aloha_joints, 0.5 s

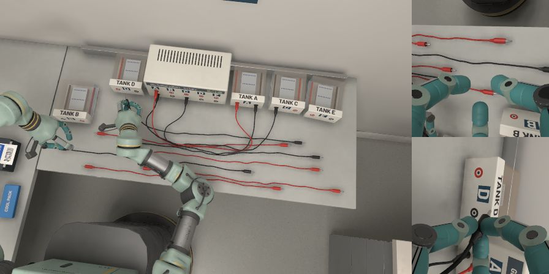R joints 58 14 -59 98 46 -87 106, 657 27 115, 77 30 -57, 64 -38 67, 7, tips 0 -12 146, 8 5 145, -12 7 146. L joints 100 45 -87 98 151 -109 31, 468 180 205, -16 -30 -94, -53 83 -17, 26, tips 0 21 147, 17 -10 147, -18 -11 147. Torso joints 309. Base. Camera 283 -320 1242, 25 3 -97, 13 -99 0
[1.745, 0.786, -1.523, 1.714, 2.638, -1.903, 0.542, 0.18, 0.000, 0.021, 0.147, 0.017, -0.010, 0.147, -0.018, -0.011, 0.147, 1.013, 0.244, -1.029, 1.711, 0.797, -1.517, 1.852, 0.05, 0.000, -0.012, 0.146, 0.008, 0.005, 0.145, -0.012, 0.007, 0.146, 0.309, 0.000, 0.000, 0.000]

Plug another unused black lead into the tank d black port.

[1.627, 0.787, -1.509, 1.474, 2.582, -1.962, 0.319, 0.18, 0.000, 0.022, 0.147, 0.017, -0.010, 0.146, -0.018, -0.011, 0.147, 0.861, 0.033, -1.075, 1.491, 0.235, -1.647, 2.232, 0.00, 0.000, -0.001, 0.140, -0.004, -0.002, 0.138, 0.002, -0.004, 0.137, 0.309, 0.000, 0.000, 0.000]
